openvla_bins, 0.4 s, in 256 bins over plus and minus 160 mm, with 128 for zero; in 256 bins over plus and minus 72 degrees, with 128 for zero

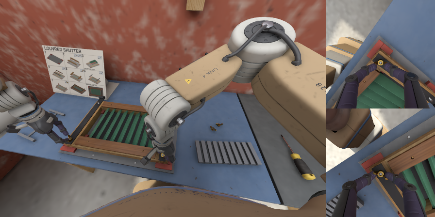R -2 186 443, 0 65 76, -74 -52 44, 19, tips 0 -18 146, 0 18 147. L -427 121 475, 0 65 76, -53 -64 55, 17, tips 0 17 146, 0 -17 147. Base. Camera 530, 0 -65 -76

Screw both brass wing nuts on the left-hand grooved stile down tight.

128 128 128 128 128 128 9 128 129 128 128 127 127 128 138 139 128 83 76 34 128 128 128 128 128 128 128 128 128
